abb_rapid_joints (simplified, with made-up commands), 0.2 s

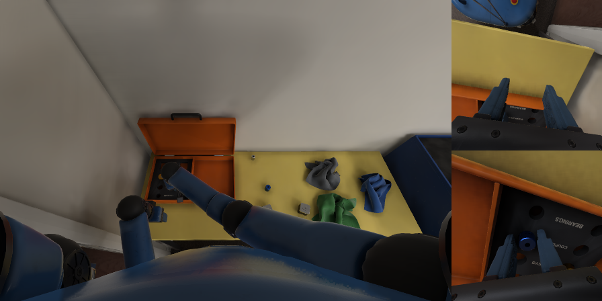R joints -52 32 47 -4 -70 24, 442 220 37, 15 8 -99, -48 88 0, 33. L joints 19 -28 130 2 -98 -18, 275 274 112, 10 0 -100, 0 100 0, 53. Torso joints 775. Base. Head 0 57. Camera 100 0 887, 54 0 -84, 0 -100 0
T_ROB_R: MoveAbsJ [-51.8,32.4,47.0,-4.1,-70.4,24.1], v10, fine, tool0;
T_ROB_R: g_MoveTo 33.5;
T_ROB_L: MoveAbsJ [19.0,-27.6,130.5,2.1,-97.6,-18.3], v10, fine, tool0;
T_ROB_L: g_MoveTo 53.2;
Set_torso [774.5];
Set_base [0.0,0.0,0.0];
Set_head [0.0,57.4];

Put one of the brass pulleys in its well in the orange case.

T_ROB_R: MoveAbsJ [-51.9,32.5,46.8,-4.1,-70.3,24.2], v10, fine, tool0;
T_ROB_R: g_MoveTo 38.5;
Set_base [0.0,-0.1,0.0];
